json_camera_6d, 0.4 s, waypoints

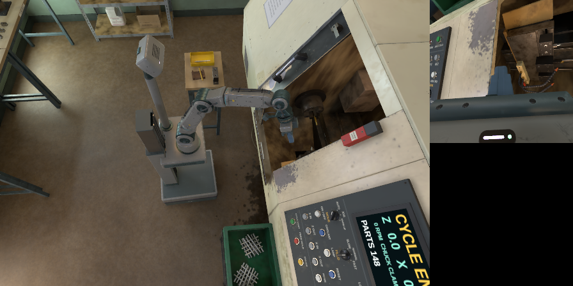R 357 -16 1156, 37 73 57, 26 -68 69, 0. Base. Camera 1545, 1 -42 -91
{"arm": {"position": [0.357, -0.016, 1.156], "rotation": [-0.891, 0.106, 0.442, 0.261, -0.676, 0.688], "gripper": 0.000}, "base": [0.000, 0.000, 0.000]}

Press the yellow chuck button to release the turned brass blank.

{"arm": {"position": [0.349, 0.125, 1.123], "rotation": [-0.825, 0.155, 0.543, 0.352, -0.611, 0.709], "gripper": 0.000}, "base": [0.000, 0.000, 0.000]}
